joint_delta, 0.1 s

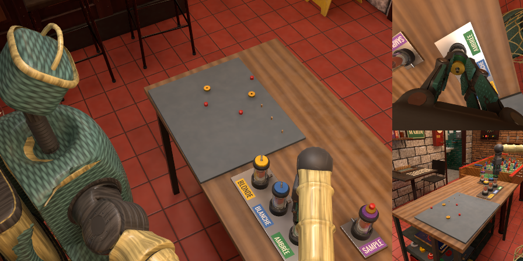R joints 124 85 63 128 -84 -94 11, 523 -444 1006, 0 0 -100, -52 85 0, 25. Torso joints 625. Base. Camera -52 -791 2124, 37 54 -76, 77 -63 -7

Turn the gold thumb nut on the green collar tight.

R507499492499503503752492 B500500500
